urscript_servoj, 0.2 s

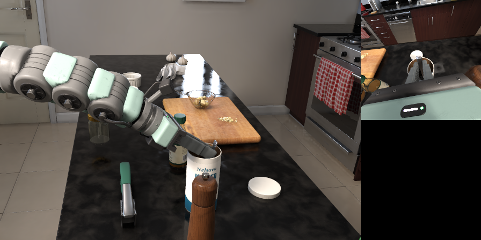R joints 25 -5 26 26 79 -11 -41, 547 -213 1058, 83 6 -56, 11 -99 7, 14. Torso joints 592. Base. Camera 344 -897 1454, 18 89 -41, 98 -18 4
servoj([0.4315, -0.0804, 0.4496, 0.4464, 1.3846, -0.1931, -0.7116])
rq_move(223)
set_torso([0.592])
set_base([0.000, 0.000, 0.0000])

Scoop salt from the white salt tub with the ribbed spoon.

servoj([0.4389, -0.0732, 0.4568, 0.4513, 1.3440, -0.2140, -0.6341])
rq_move(255)
set_base([0.000, 0.000, -0.0002])
